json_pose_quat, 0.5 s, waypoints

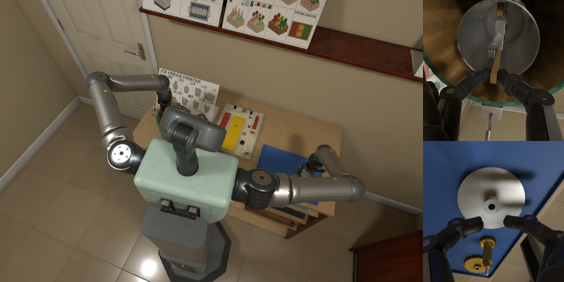R 404 -541 65, -3 0 -100, -94 -34 3, 23, tips 0 -21 129, 23 102 129, 0 20 130, -23 102 129. L 559 297 204, 15 7 -99, -98 15 -14, 4, tips 0 13 145, 23 -93 137, 0 -9 147, -23 -88 140. Base. Camera -242 -132 1327, 52 10 -85, 24 -97 3
{"right": {"position": [0.404, -0.541, 0.065], "rotation": [0.010, 0.817, -0.576, -0.013], "gripper": 0.023, "thumb": [0.000, -0.021, 0.129], "index": [0.023, 0.102, 0.129], "middle": [0.000, 0.020, 0.130], "ring": [-0.023, 0.102, 0.129]}, "left": {"position": [0.559, 0.297, 0.204], "rotation": [0.081, -0.651, 0.755, -0.022], "gripper": 0.004, "thumb": [0.000, 0.013, 0.145], "index": [0.023, -0.093, 0.137], "middle": [0.000, -0.009, 0.147], "ring": [-0.023, -0.088, 0.140]}, "base": [0.000, 0.000, 0.000]}

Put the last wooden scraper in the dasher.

{"right": {"position": [0.405, -0.541, 0.065], "index": [0.023, 0.103, 0.130], "ring": [-0.023, 0.103, 0.129]}, "left": {"position": [0.559, 0.297, 0.197], "gripper": 0.000, "thumb": [0.000, 0.009, 0.143], "index": [0.023, -0.093, 0.138], "middle": [0.000, -0.003, 0.143], "ring": [-0.023, -0.092, 0.137]}}
